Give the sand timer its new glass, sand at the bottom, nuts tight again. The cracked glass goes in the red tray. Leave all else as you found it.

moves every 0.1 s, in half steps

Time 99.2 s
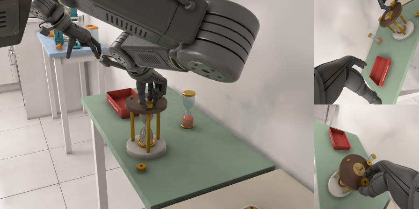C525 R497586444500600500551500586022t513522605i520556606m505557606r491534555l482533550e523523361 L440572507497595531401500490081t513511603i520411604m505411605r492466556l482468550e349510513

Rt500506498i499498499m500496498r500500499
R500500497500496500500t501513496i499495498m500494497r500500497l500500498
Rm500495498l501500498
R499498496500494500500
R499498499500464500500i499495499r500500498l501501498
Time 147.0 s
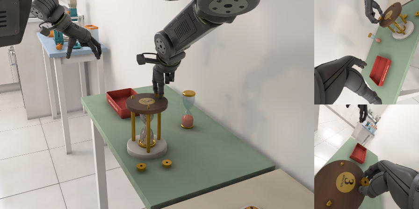C525 R504586462499600499479501598019t513523604i520555606m504555605r492533549l482534544e528503379 L440572508497595531401500490081t513511603i520411604m505411605r492466556l482468550e349510513

R500496497501438499500e498482527
R499496499501432499500r500501499l500501499
R497496497500418500500
R496496496501400501500
R497496497500384503500
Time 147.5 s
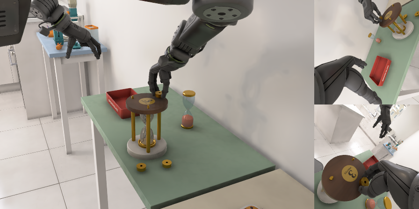C525 R505586462501600499430502572019t514523604i521555606m504555605r492534548l482535543e528506381 L440572507497595531401500490081t513511603i520411604m505411605r492466556l482468550e349510513

R497496497500374503500t499516495r500501499e476548570
R497498497500376503500e471526591
R496498498501386501500
R499498499501422501500
R497498497501458501500
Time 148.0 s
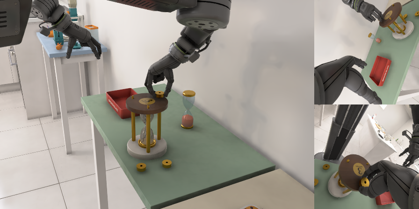C525 R505586462500600500400500504019t512523604i520555606m504555605r492535547l482535543e522512396 L440572508497595531401500490081t513511603i520411604m505411605r492466556l482468550e349510513

R497498497500484500500
hold
hold
hold
R499498499500502500500t500509498i499495499m500496499
R499498496500508500500t500501500i500500501m500500501e503492500
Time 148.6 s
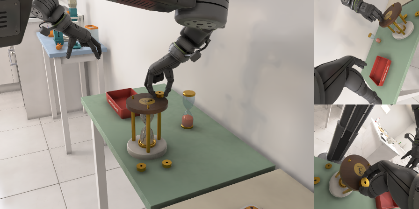C525 R504586462500600500400500500020t512522605i520555606m504554605r492535547l482535543e522513398 L440572507497595531401500490081t513511603i520411604m505411605r492466556l482468550e349510512

R499498496500540500500t500499500i500501500m500501500
R499496496501576499500t500499500i500502500m500502500
R499498496501610499500t500499499i500502499m500502499e530478419
R499496496501628499500t501498500i500503500m500503500
R499498496501628501500t501494500i500507500m500506500r500499503l500500501
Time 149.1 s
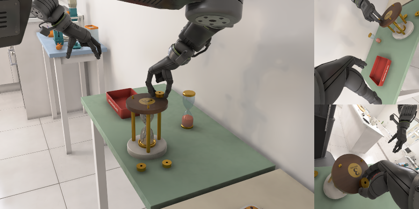C525 R505586462502600499414502551025t512519604i521557606m504557605r492535547l482535543e526509387 L440572508497595531401500490081t513511603i520411604m505411605r492466556l482468550e349510513

R499498496503620500500t500496500l500498504
R499498499504602502500m501504500r500499506l500499503
R497496500503584503500l501498503e503440509
R494496500503574506500l501499503
R496496498501576504500r500500502
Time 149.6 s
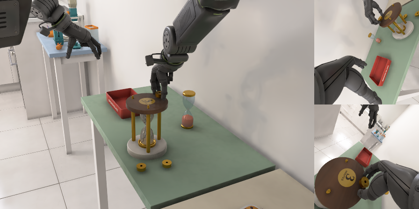C525 R504586462500600499468501595035t512516604i521564606m505563605r492534554l482533548e528497383 L440572508497595531401500490081t513511603i520411604m505411605r492466556l482468550e349510513

R500498497503594500500
R506496497503614497500r500500501l500500501
R506494500504626496500l500500501e482590490
R504496502504626496500
R500496503503600497500
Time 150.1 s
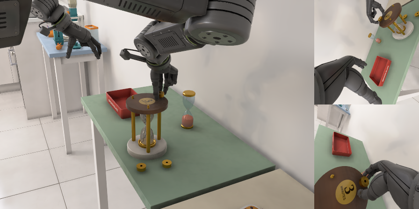C525 R505586461499600499542501591035t512515604i521564606m505563605r492534555l482532550e526515376 L441572507497595531401500490081t513511603i520411604m505411605r492466556l482468550e349510513

R499500501503562497500
R499500499501528499500
hold
hold
hold
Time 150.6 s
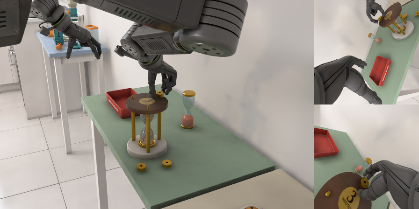C525 R504586462500600500565500576035t512515604i521564606m505563605r492534555l482532550e524520379 L440572507497595531401500490081t513511603i520411604m505411605r492466556l482468550e349510513

R499500499500498500500t500503500i499495499m500497500
Rt500509500i499493499m500491500
R499500499500496500500t500510500m500490500
Rt500504500i500496500m500495500
R500498497500496500500t500499500i500496501m500500499
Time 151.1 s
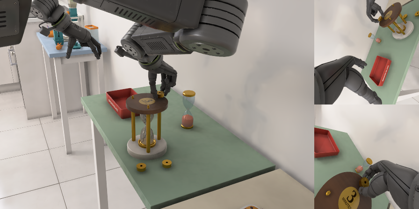C525 R504586462500600500564500577023t512522605i520557605m505556606r492534555l482532550e524520379 L440572507497595531401500490081t513511603i520411604m505411605r492466556l482468550e349510513

Rt501503499i500501500m500497499
R500500497500498500500t501510498i500498499m500494498r500500499l500501499
R500498497500492500500t501513497i499496498m500493498r500500497l500500498
R500498497500464500500l501500498e509478486
R501496499500430500500t501512497i499495499m499493498r500500498l501500498
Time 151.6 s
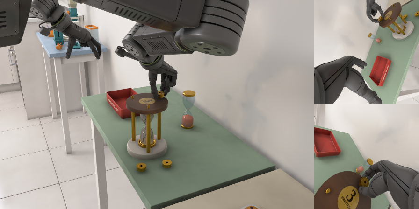C525 R505586462500600500558500581021t513523604i520557605m506555605r492534553l482533548e525519378 L440572507497595531401500490081t513511603i520411604m505411605r492466556l482468550e349510513

R501496499500404500500r500500498l501500498
R501496499500392500500t500513497i500494499m500493498r500500498l500500498e519430488
R501498499501400501500t500515495i500493498m500492497r500500498l500500498
R499498499501412501500t499516495i499492498m500491497r499500498l500500498
R499498499501428501500r499500498
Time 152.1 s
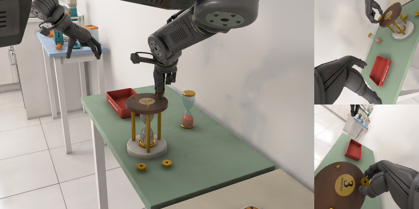C525 R505586462500600499494501600020t514524604i520556605m505555606r492534550l483533545e528506377 L441572507497595531401500490081t513511603i520411604m505411605r492466556l482468550e349510513

R499498499500436500500r500501498l500501499e500434547
R499498499501438499500t499510497i499495499m500493497l500501499e498476530
R497498497501434499500r500501499
R497498497500418500500t499511497r500501499l500501499
R496496496500400503500t499514496i499494498
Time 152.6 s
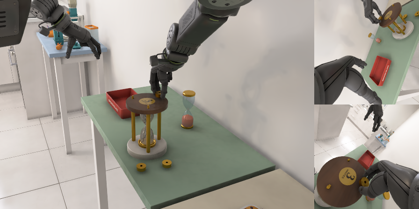C525 R505586462502600499449502586020t513523604i520557605m505555605r492535548l482534543e528502382 L440572508497595531401500490081t513511603i520411604m505411605r492466556l482468550e349510513

R497496497500382503500t500515495i499493498m500492497r499501499
R497496497501374504500t500516495m500491497e476550567
R497498497503374503500r500501500e471526588
R497498497503386503500t500515496r500501500
R497498497501422501500
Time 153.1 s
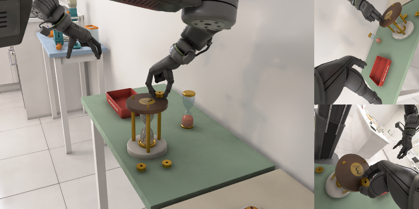C525 R505586462500600500402500519020t513524604i520557605m505555605r492536547l482535543e524512393 L441572508497595531401500490081t513511603i520411604m505411605r492466556l482468550e349510513

R497498497500458500500
hold
Rt499514496i499495499m500493498
Rt499511497i500496499m500494498
hold
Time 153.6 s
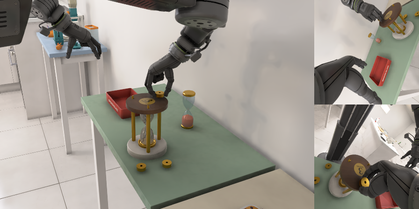C525 R505586462500600500400500501020t512523604i520556605m505555606r491536547l482535543e522512398 L440572507497595531401500490081t513511603i520411604m505411605r492466556l482468550e349510513

Rt500506499i500498500m500497499
Rt501500500i499500500m500499500
R499498496500522500500t500499500i499501500m500501500
R497498497500558500500t500499500i500502500m500502500e518490458
R497498497500596500500t500499500i500502500m500503500
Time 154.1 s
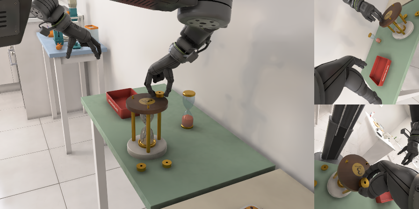C525 R504586462500600500402500518025t512520605i520558605m505557606r491536547l482535543e523512395 L440572508497595531401500490081t513511603i520411604m505411605r492466556l482468550e349510513

R499496496500622500500t500498500i500503500m500503500e530468416
R497496494500630500500t501495500i500505500m500506500r500498502l500500502
R499498496503624500500i500504500r500498503l500499503
R499498499503610500500t500497500r500499506l500498505e512420489
R500498500504590502500m500501499r500499504e504418516
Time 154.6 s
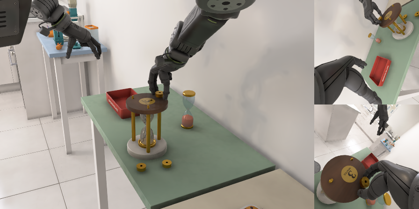C525 R505586462502600499449502586035t513515605i520563605m505563606r492534552l482533547e528502383 L440572507497595531401500490081t513511603i520411604m505411605r492466556l482468550e349510513

R499496499503574503500r500500504l500500502e501454507 Le501500501
R494496497501570504500r500500502l501500501
R497496497503576503500r500500502l501500501
R500498497503598500500
R504496499503616497500l500500501e487600469
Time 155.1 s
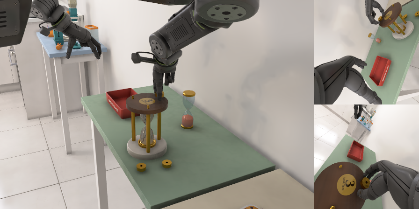C525 R504586461499600498503502600035t512515605i520563605m505563605r492534555l482533549e528505377 L440572507497595531401500490081t513511603i520411604m505411605r492466556l482468550e349510513

R506496500503628497500l500500501
R503496503504624496500e479568528
R500498503503590497500
R499498501503550497500
R499498499501520499500
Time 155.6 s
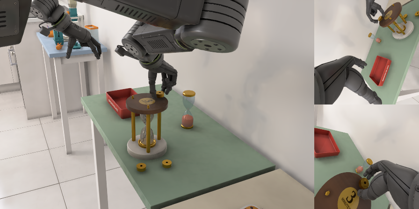C525 R504585462500600500564500577035t512515605i520563605m505563605r492534555l482533550e525518380 L440572508497595531401500490081t513511603i520411604m505411605r492466556l482468550e349510513

hold
hold
hold
R500500497500498500500t500506500i500495500m500496500
Rt500511500i500490500m500490500
